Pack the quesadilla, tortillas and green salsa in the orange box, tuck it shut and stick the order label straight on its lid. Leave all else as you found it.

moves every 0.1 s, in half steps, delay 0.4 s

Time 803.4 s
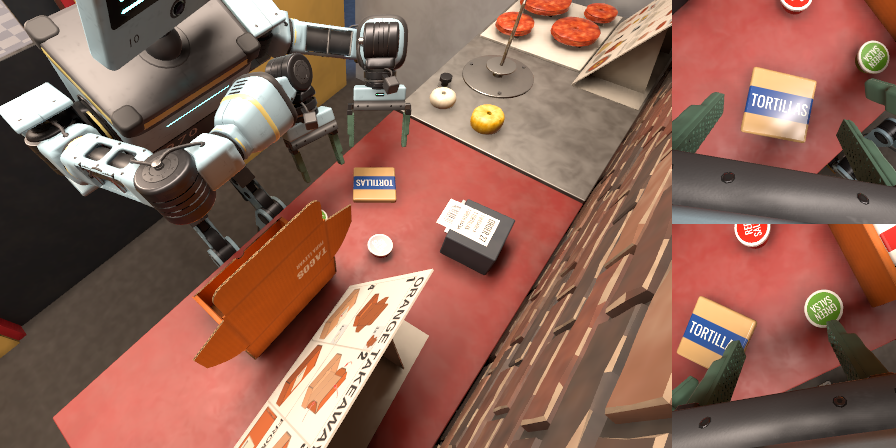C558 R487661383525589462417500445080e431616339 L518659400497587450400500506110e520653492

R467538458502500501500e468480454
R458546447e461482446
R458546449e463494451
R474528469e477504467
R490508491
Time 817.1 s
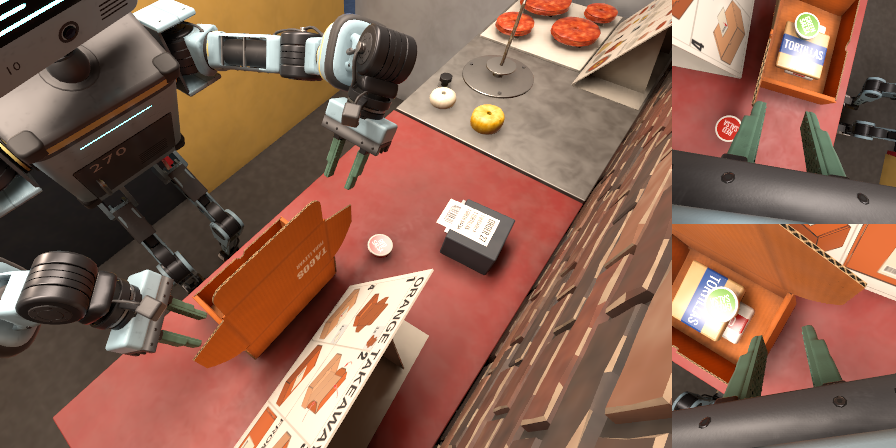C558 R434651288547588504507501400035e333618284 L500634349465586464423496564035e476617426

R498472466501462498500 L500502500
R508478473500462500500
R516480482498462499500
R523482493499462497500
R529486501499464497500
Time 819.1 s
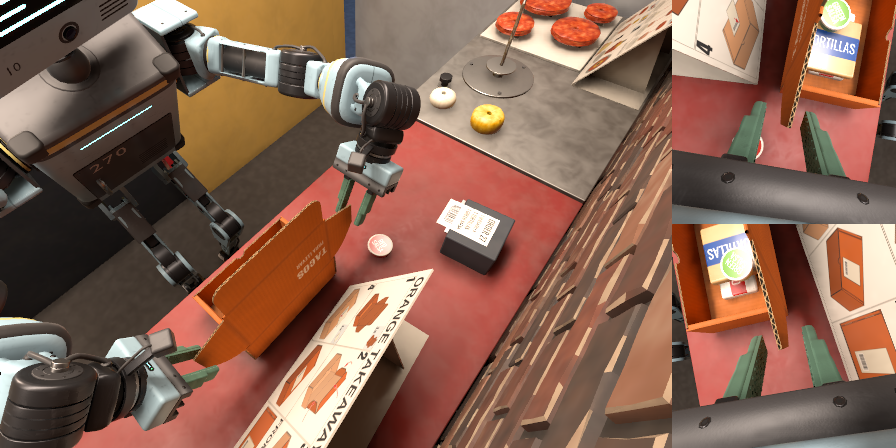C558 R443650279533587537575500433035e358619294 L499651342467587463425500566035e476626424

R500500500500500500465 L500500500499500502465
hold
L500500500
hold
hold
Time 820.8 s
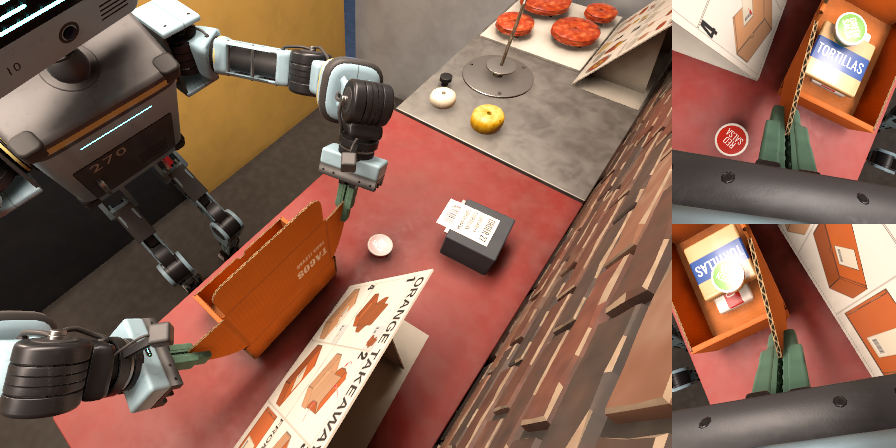C558 R441651283542587526552500415002e344620287 L495651344480586454409500541002e481633438

R496498518500538500500 L481502500504462501500
R498498518501538498500 L481502500502462501500
R500498519500538500500 L482502498502462501500
R502498520500538500500 L482502496504462501500
R503498518500538500500 L481502494504462501500
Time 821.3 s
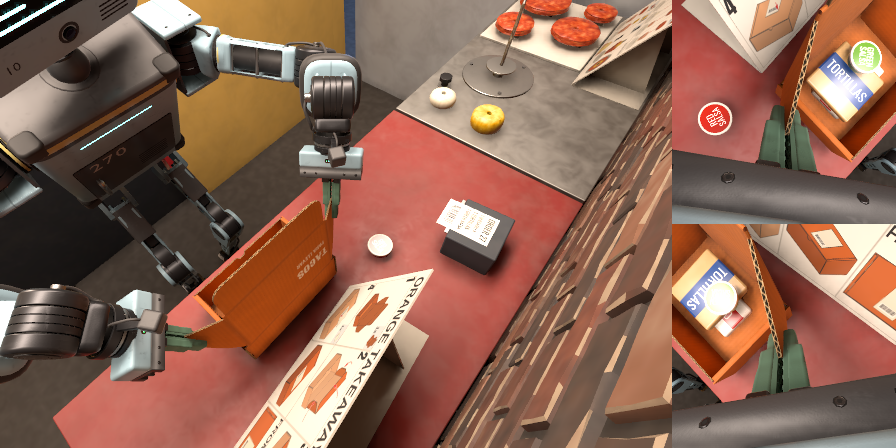C558 R439651288549587509519500402002e336618285 L490651345497586449400500506002e482634444

R505498518500538500500 L481504494502462501500
R507500519500538500500 L483504495502462501500
R507500517501536498500e522482509 L483504493502464501500
R507500517501534498500e520478510 L484504491500464500500
R507500517499534497500e524482512 L484504491500466500500
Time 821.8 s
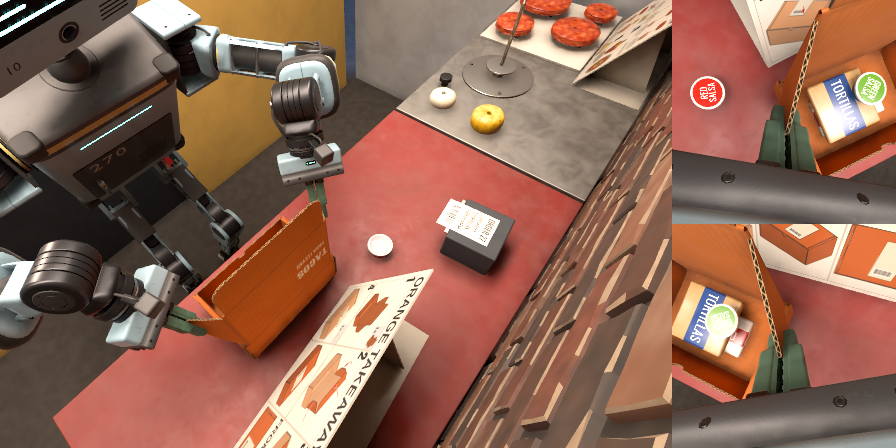C558 R439651293549587491483500402002e337615286 L485651345515586452405500470002e482633442

R505502516497534497500e528492511 L484506491499468497500
R505502516497532495500e528492511 L486506491497468497500
R505504516496530492500 L485508493495468496500
R503508518494530487500 L483512495490470493500
R500512519490528484500 L482516498487472488500
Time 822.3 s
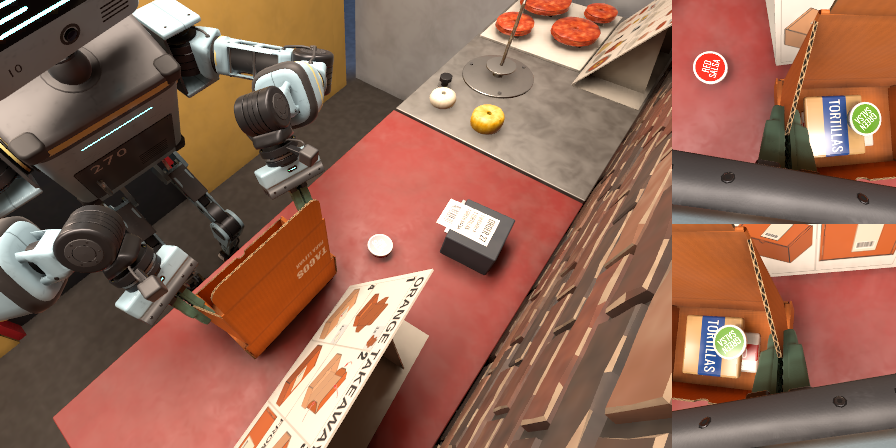C558 R440651297545586474451499413002e343611288 L481651343532585458420500440002e480632435

R496516518487520481500 L482520503484480484500
R491518516484512478500 L486524506481488479500
R488522513483504476500 L487526508480494477500
R488522511482500477500 L488528511482498477500e506514521
R486524510482498477500 L490528512483502476500e507502523
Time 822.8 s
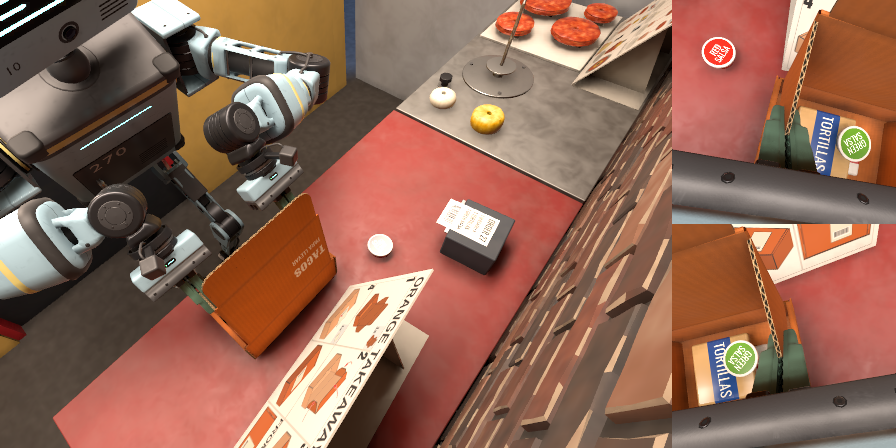C558 R440653302545578456429501430002e348611290 L476653342550578461440498420002e479634431

R487524508479496479500 L492530512485504474500e505510523
R487526506479494479500 L494532511485504474500e504514520
R489524507481494481500 L497530510487504475500e506488514
R492516506489496488500 L499522508495504484500e505476506
hold
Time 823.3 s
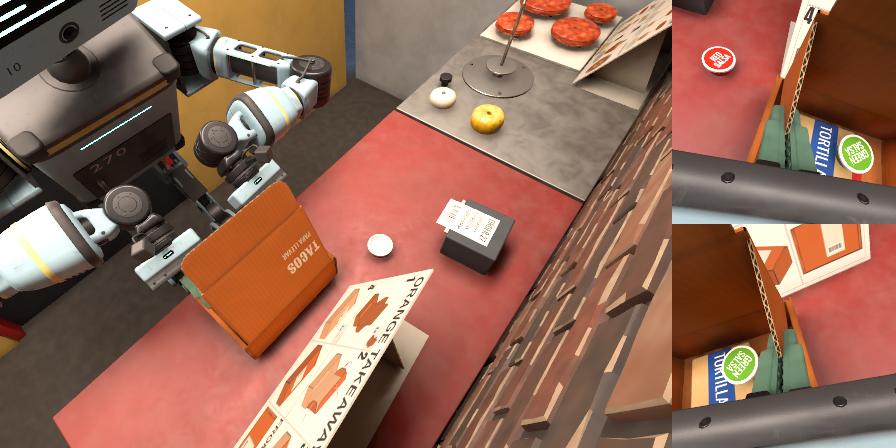C558 R437659305559555441428504431002e347617288 L472659344565555448441495420002e480638437

R499500502502498501500
L504506501504498501500
hold
R499500502502498501518
hold
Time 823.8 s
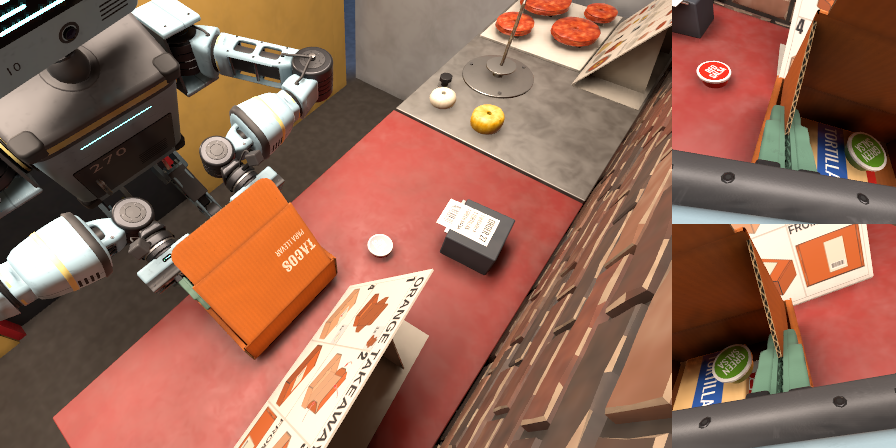C558 R435663306566540437430503428002e347621288 L471663346570540440437496423002e481636439

hold
R503500499502500501500
R497496503502500501540
R467478523499498502540e490480499
R442456538499496502536e477464495
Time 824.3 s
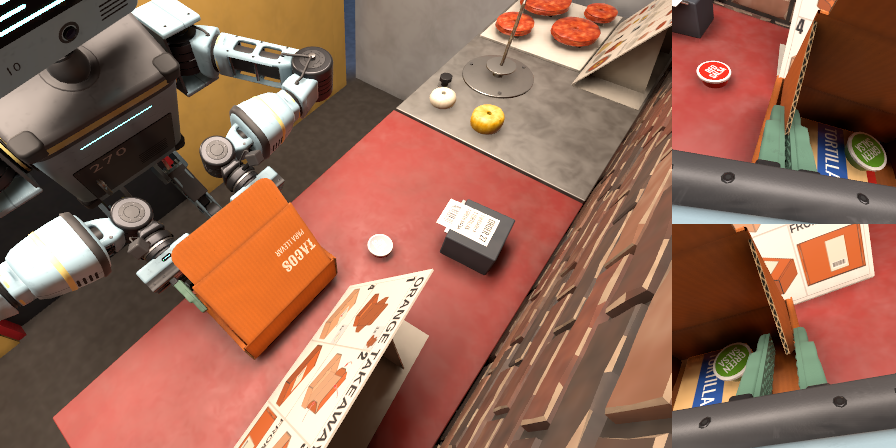C558 R435663307567540438431503428020e346621288 L471663346570540440437496423002e481636439

R449432509498486508500e437448488
R470418469494474513500e396448484
R483408446493468515500e376450488
R488408444493468515500e382460496
R497416451491466514500e405470503
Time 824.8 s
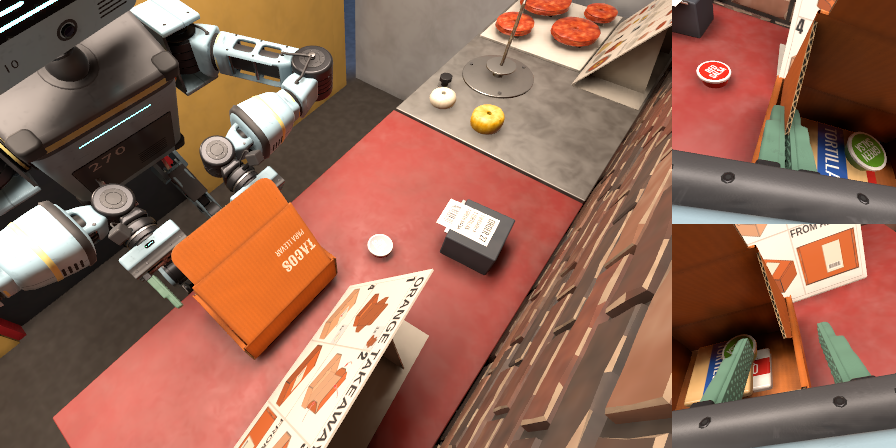C558 R426655311569542441435501424070e339614286 L471663346570539440436496423002e481636439

R505426459489466513500
R514438469489466513500e461490504
R520450477489466515500e485498501
R526460485487466515500
R532466493485466514500
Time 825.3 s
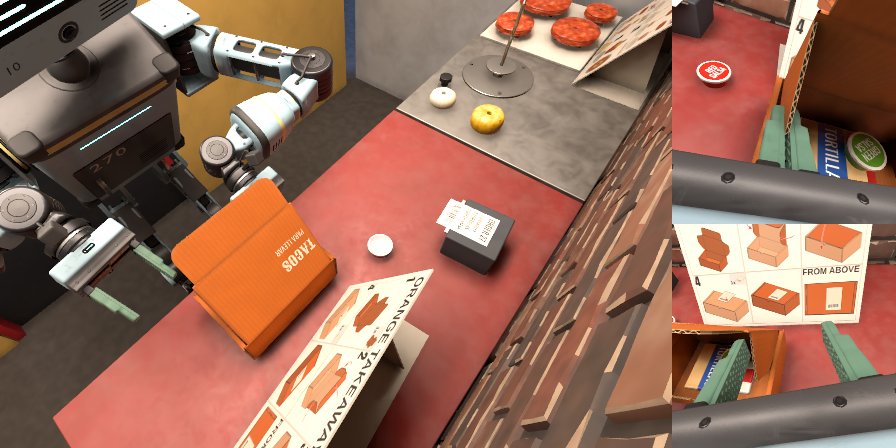C558 R424632298578548460461487409070e312604286 L471663346570540440437496423002e481636439

R536474499485466514500
R539480504485468514500
R541486509487468515500
R543490516489466515500
R544496520488466517500
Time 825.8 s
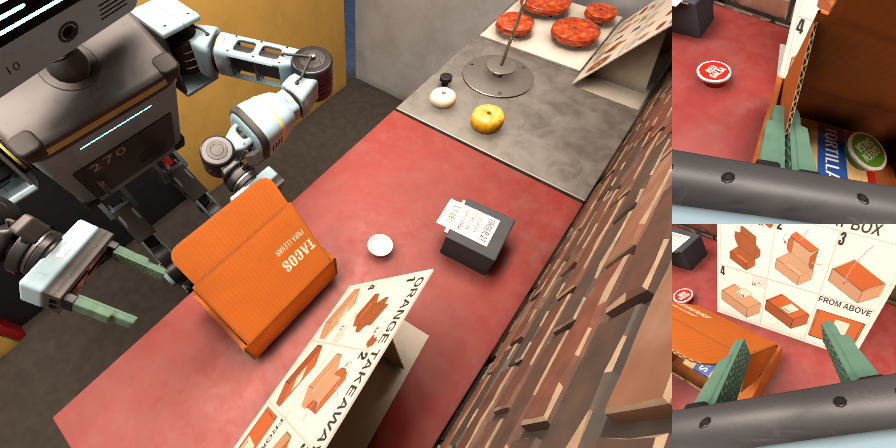C558 R431621295580556479494473404070e314602287 L471663346570540440437496423002e481636439

R544498527490468520500
R543502535491470520500
R542506541493470521500e571486521
R540510544495470523500e574486526
R541510549497470524500e580488532
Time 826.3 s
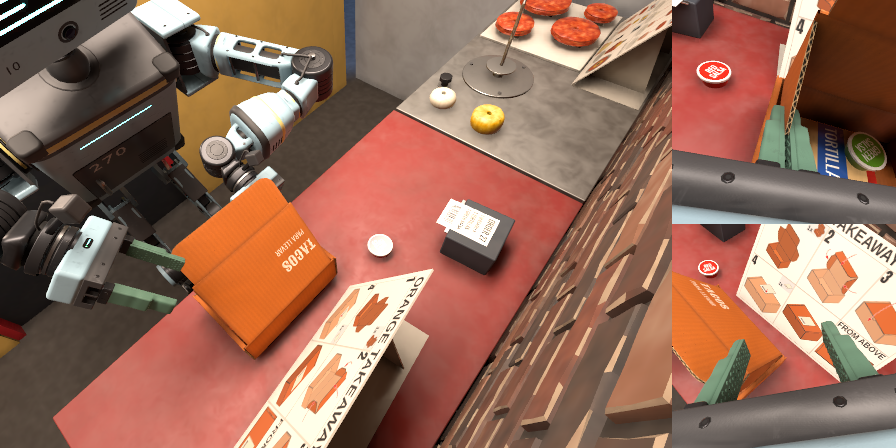C558 R443619299574567497528465410070e328598288 L471663346570540440437496423002e481636439

R541514555498472525500
R540518559498472527500
R541520563498474527500
R534522563500476525500
R506518552501486517500
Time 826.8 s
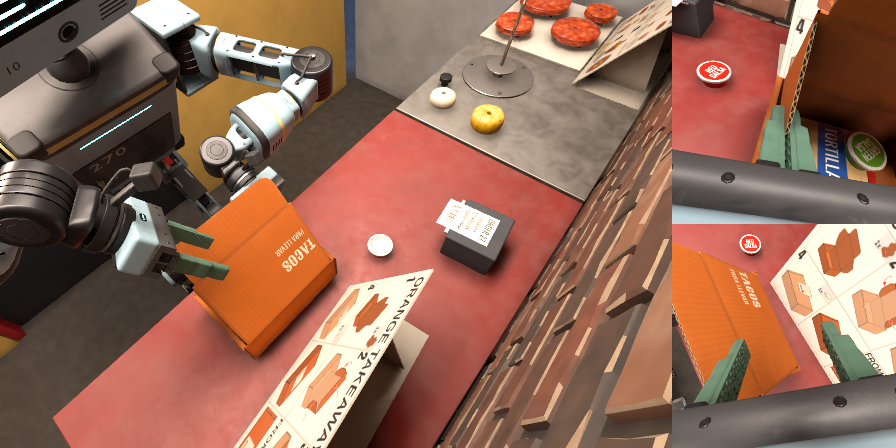C558 R454621312556581513558472424070e349595296 L471663346570540440437496423002e481636439

R478518537
R466522527
R470530522
R477538520
R483544515
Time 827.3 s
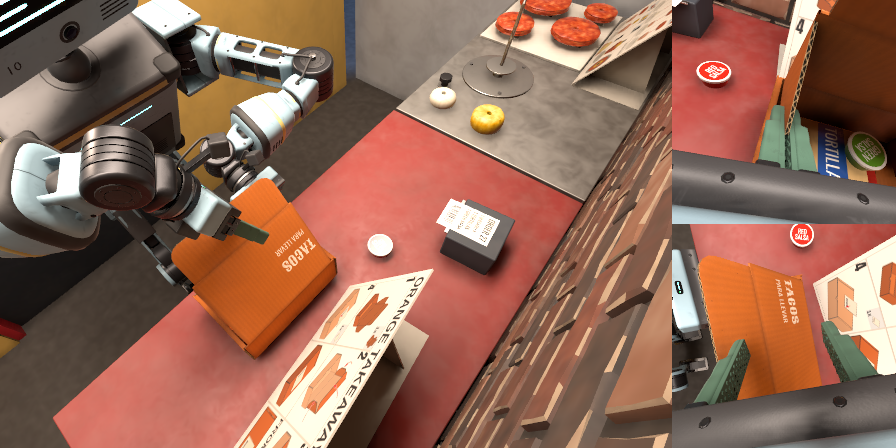C558 R458626327538590521574484435070e363595304 L471663346570540440436496423002e481636439

R489548507
R497548501e496512492
R506546495
R512544489
R516542484
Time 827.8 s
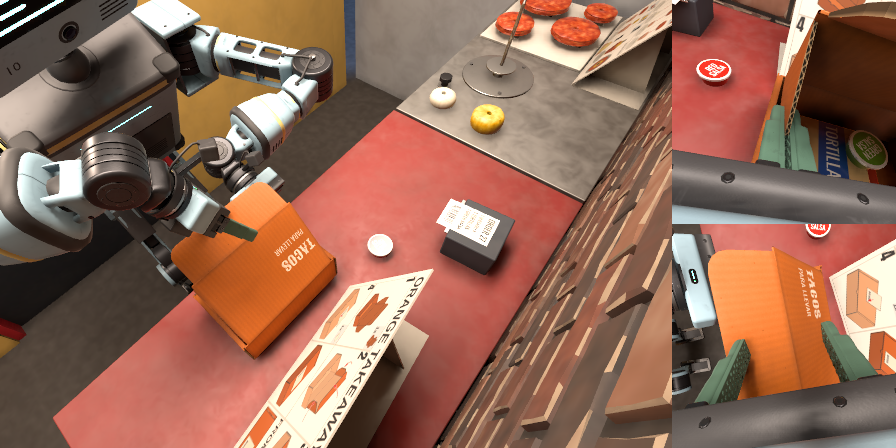C558 R453635331539590521574483435070e358598299 L470664346570540440436496423002e481637439

R518536483
R520528483
R519524485498500499491
R517518486
R514514488499500497483
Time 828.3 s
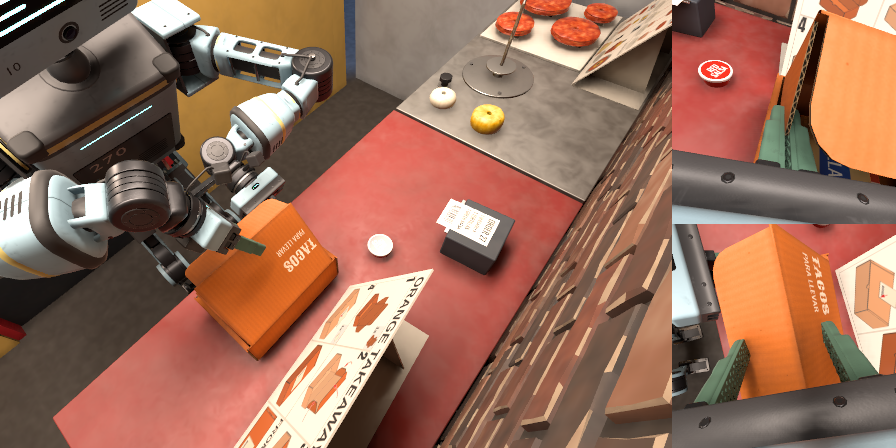C558 R455645329538590522574484435070e360602299 L471663346570540441437497422002e481636439

R511510491
R509506492
hold
R503504497
R503504497498502499486
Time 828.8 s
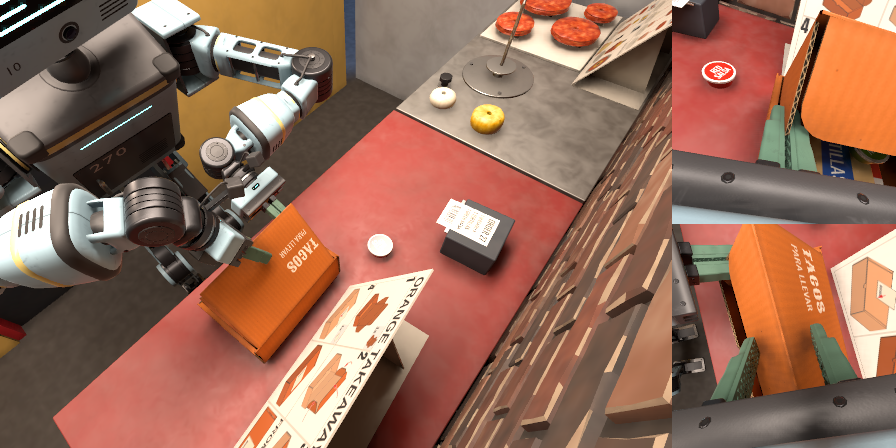C558 R458648326538590522575484435050e362605299 L472663346571541443438498421002e481636438

hold
R503504499500500500496
hold
R500504500500500500490
hold
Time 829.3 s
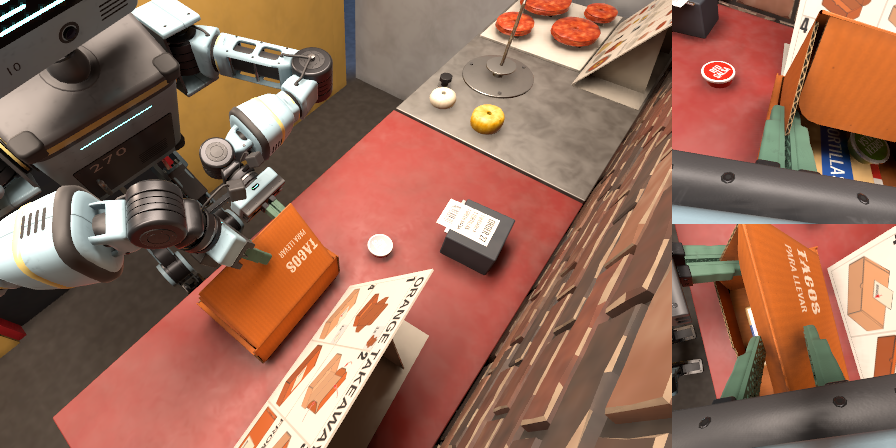C558 R459649326538590521574483435037e362605299 L471663346571541443438498422002e481636438

hold
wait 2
L501500498499500502518
hold
hold
R500504500502500501500 L500500500
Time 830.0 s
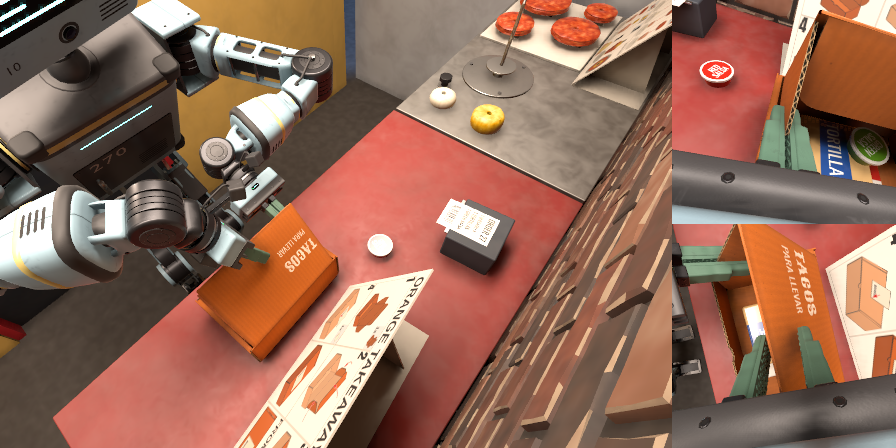C558 R459649325539590520574483435027e362605299 L471663346571540442437497422002e481636439

L486490519
L458472547499500502500e503460505
R499506502498500499500 L472464562493498508516e511444533
R496510505495500496500 L525474558486494519500e514468576
R491516508491500489500 L570488550479492527500e514496614
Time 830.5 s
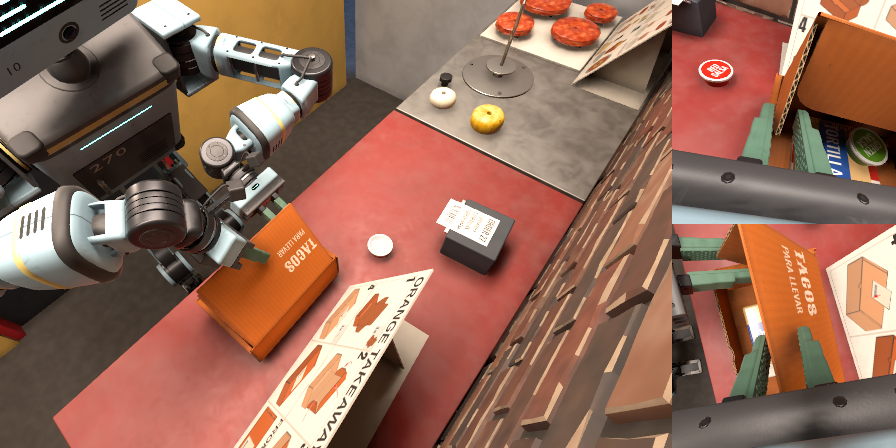C558 R459649325539590521574483435027e362605299 L470663348570541442438496422020e481636439

R485524514483500480500 L589492543476492530500
R480532517477500474500 L595494539476492530500
R480536517477500474500 L593496536476492530500
R483536515477500474500 L592494534476490528500
R483536514477500474500 L587496530475490526500e485500573
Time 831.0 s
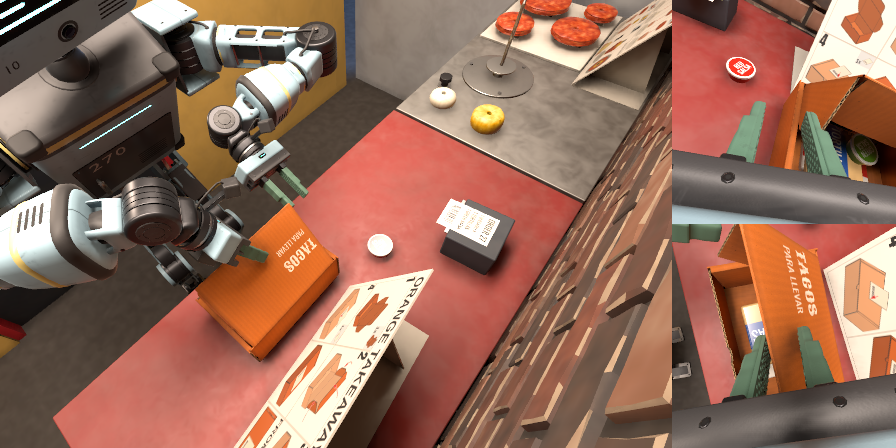C558 R457651327547587513572471437027e358604297 L478657362566544439444475421036e484630460

R483538514477500474500 L583500522475490526500e487498555
R486538510477500474500e498520493 L579502517473490525500
R489530509488498486500e499512496 L574502513473490525500
R491516508506498508500 L568508509473488525500
R493506508520500523506 L566508504472486523500
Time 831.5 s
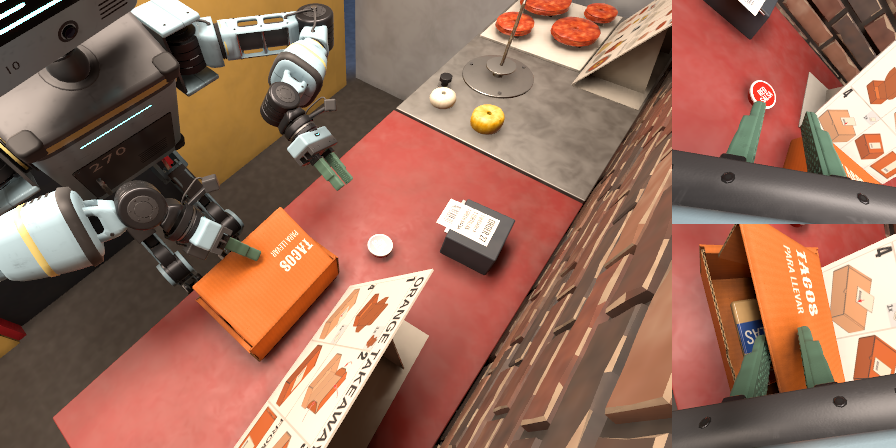C558 R452660331568573494560440447027e351604294 L502656370559547435461445426036e481631482

R493504508524502529500 L563510501472488523500
R491506508526500529512 L561510499472488521500
R491506508526500529500 L558512497472486521500
R492506506524500529507 L555514492472486521500
R492508506524500529500 L553514492472486521500
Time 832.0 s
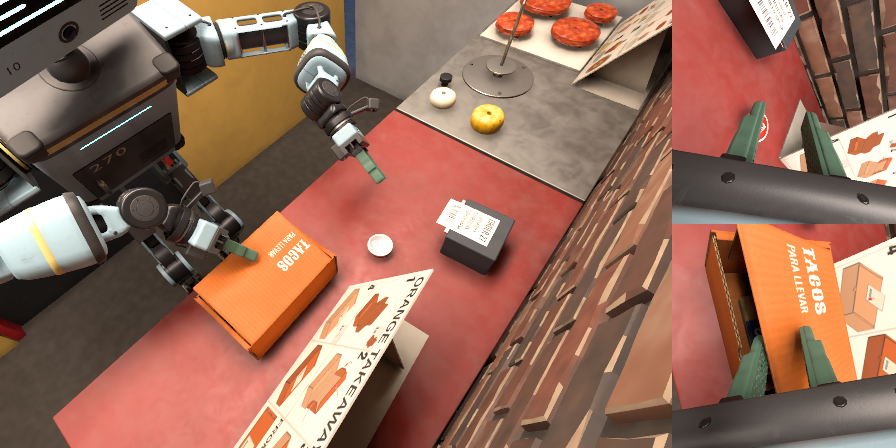C558 R450665333563577499564447444035e352603294 L521658371556543429484422440036e480634487

R494510505524500529500e520518504 L554514490471484520500e504518480
R494512505524500531500 L552514489471484520500
R497512503524500529500 L550516487472484521500
R497516501526500529500 L549516486472484521500
R500516500522500524500 L537514489479488514500e498540474
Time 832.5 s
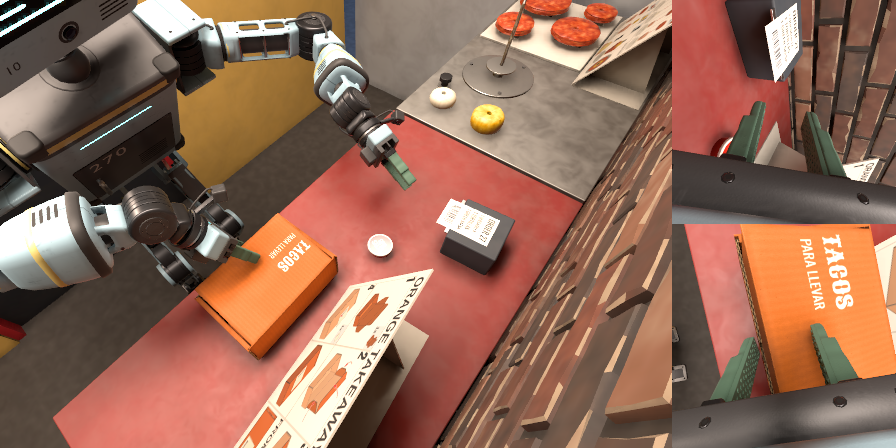C558 R448666335541589519574479436051e355606295 L536661369558536427509408462036e480639483

R500516500512500514500 L518508495490494505500
R500514500504500508500
R500514500
R500512500 L499500502500500500500
hold
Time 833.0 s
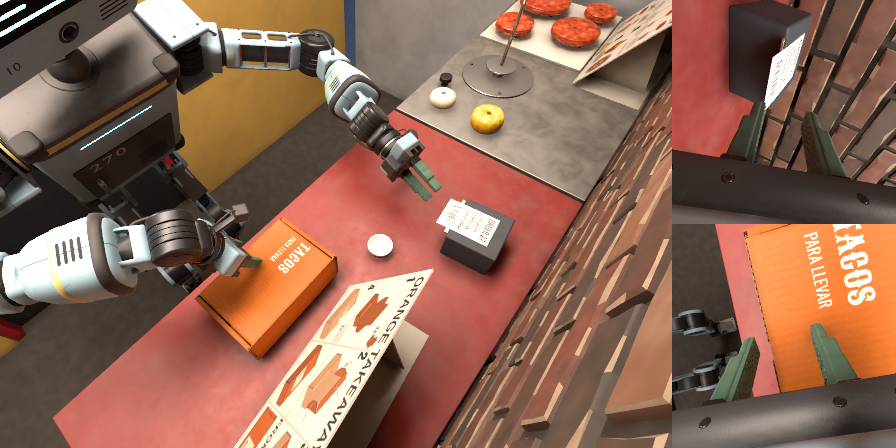C558 R447669336522591536575508434050e361613296 L546665366561530427526405482036e480647477

hold
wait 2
R502474482500504500460 L506512494493500489500
R503446459501510498460 L511522485487500481500e483572482
R505446439500516494460 L512526481487502481500e470600469
R506470428501518492469 L513522485489502482500e462604461
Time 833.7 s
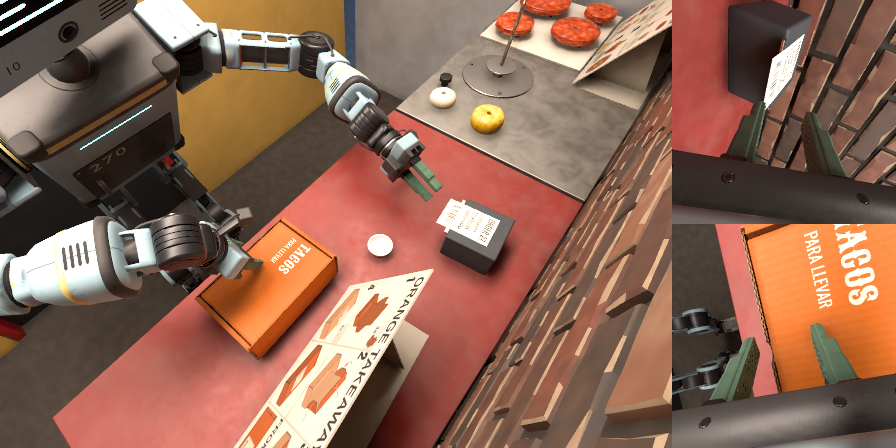C558 R447670336521591536575509434051e361613297 L546665367561530427526405483036e480647477

R508480416501522490500 L521522488490500484500e465582457
R508482408501524490500 L528520484494498492500e480546456
R508480402502526488500 L528508484497498497500e496516461
R507478399500526487500 L519500487
R505482418499520489500 L508500494
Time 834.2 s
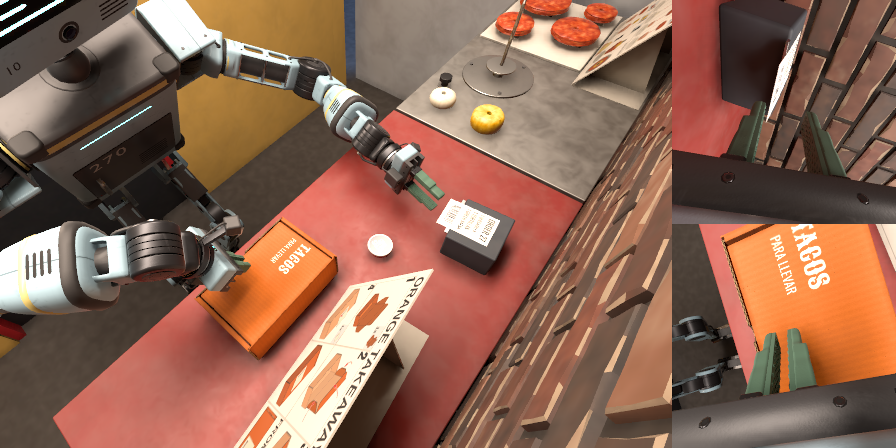C558 R448660322529589534567506426000e355610293 L549670363563514424512401492036e473668469

R503490457500510494500
hold
hold
L500500500500500500464
hold
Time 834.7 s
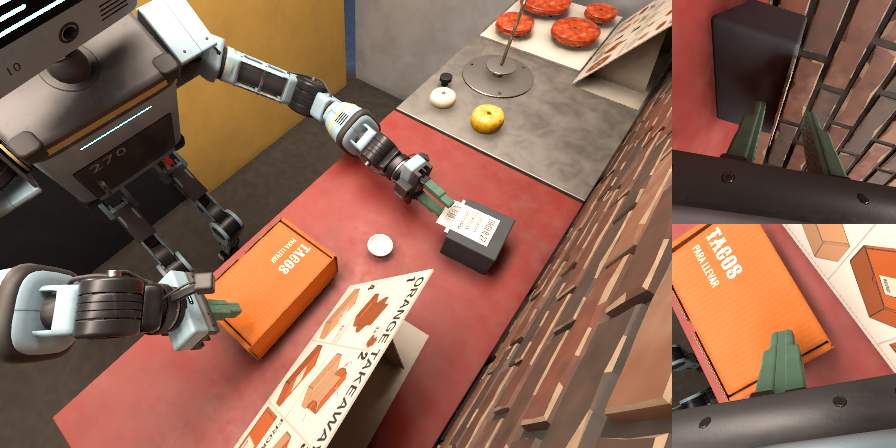C558 R450655298544585527550501414000e348612290 L554672360564511424509401494036e473670464

hold
hold
hold
L500500500
hold
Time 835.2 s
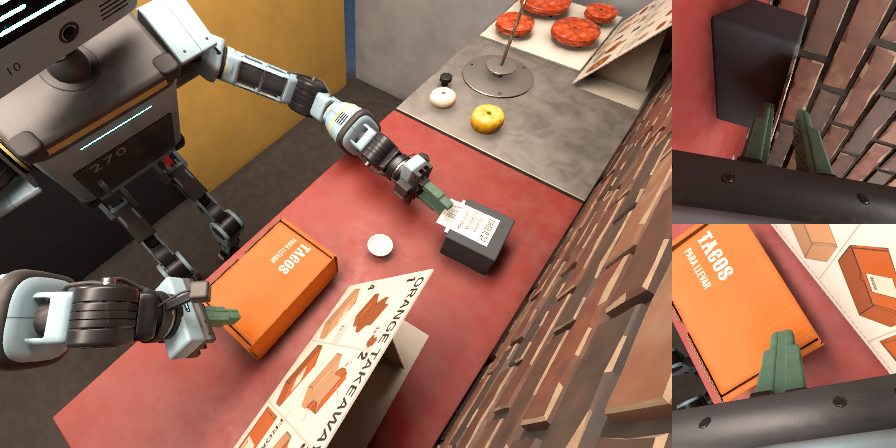C558 R450655298545585527550501413000e348612290 L554672360564511424509401494006e473670464

hold
L490458505496506499500
L478420510494512498500
L475422513495518496500
L477454507494524498500
